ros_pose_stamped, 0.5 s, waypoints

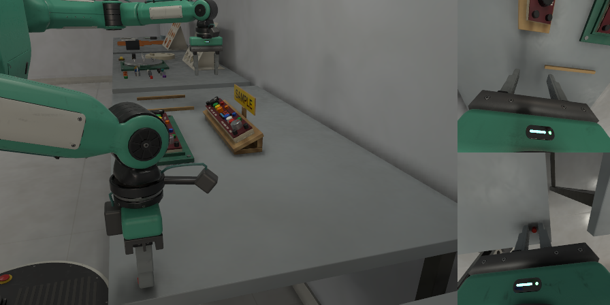R 381 -574 817, -1 0 -100, 0 -100 0, 20. L 677 309 944, 0 1 -100, -100 7 0, 60. Base. Camera 374 -1029 1179, 26 89 -37, 96 -28 0
right_pose: {position: {x: 0.3811, y: -0.5738, z: 0.8175}, orientation: {x: 1.000, y: 0.001, z: -0.006, w: 0.001}}
right_gripper: {position: 0.0200}
left_pose: {position: {x: 0.6771, y: 0.3091, z: 0.9442}, orientation: {x: -0.683, y: 0.730, z: 0.001, w: 0.003}}
left_gripper: {position: 0.0597}
base: {forward: 0.0000, left: 0.0000, turn_left: 0.000}

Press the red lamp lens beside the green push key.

right_pose: {position: {x: 0.3811, y: -0.5737, z: 0.8149}, orientation: {x: 1.000, y: -0.002, z: -0.003, w: 0.000}}
right_gripper: {position: 0.0000}
left_pose: {position: {x: 0.6771, y: 0.3098, z: 0.9440}, orientation: {x: -0.684, y: 0.730, z: 0.000, w: 0.003}}
base: {forward: -0.0001, left: 0.0000, turn_left: 0.000}
